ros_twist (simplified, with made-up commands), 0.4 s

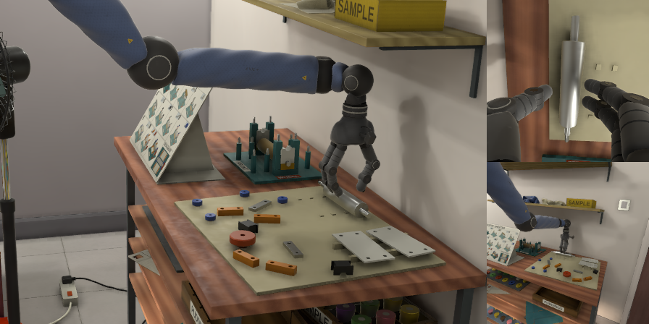R 724 -836 826, -1 0 -100, -81 59 1, 49, tips 0 -37 177, 15 35 178, -15 35 178. Base. Camera -1007 -1558 1464, 82 49 -30, 52 -85 4

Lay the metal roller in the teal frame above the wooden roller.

twist: {linear: {x: 0.000, y: 0.000, z: -0.059}, angular: {x: 0.00, y: 0.00, z: 0.00}}
gripper: {position: 0.050}
thumb: {thumb_x: 0.000, thumb_y: 0.000, thumb_z: 0.000}
index: {index_x: 0.000, index_y: 0.000, index_z: 0.000}
middle: {middle_x: 0.000, middle_y: 0.000, middle_z: 0.000}
cmd_vel: {linear: {x: 0.000, y: 0.000}, angular: {z: 0.000}}
